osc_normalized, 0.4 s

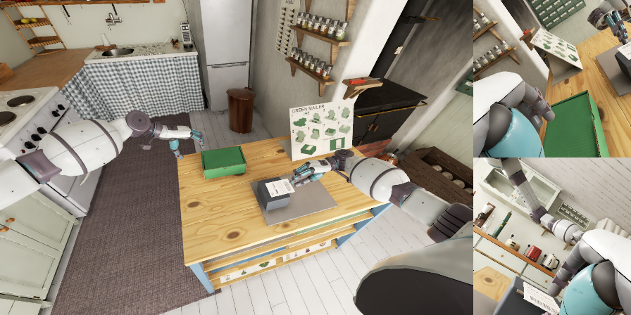R 517 -391 101, -4 75 -66, 0 66 75, 13, tips 22 34 153, 23 81 155, 9 54 93. L 734 54 196, 6 -24 -97, -25 93 -25, 87, tips 22 -4 153, 30 -112 155, 6 -112 155. Base. Head -13 45. Camera 106 -18 750, 69 -16 -71, -22 -97 0

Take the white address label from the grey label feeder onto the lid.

[0.000, 0.105, -0.026, 0.000, 0.000, 0.000, 0.77, 0.000, 0.000, 0.000, 0.000, 0.000, 0.000, 0.000, 0.000, 0.000, 0.000, 0.000, 0.000, 0.000, 0.000, 0.000, -0.46, 0.000, 0.000, 0.000, 0.000, 0.000, 0.000, 0.000, 0.000, 0.000, 0.000, 0.000, 0.000, 0.000, 0.000]
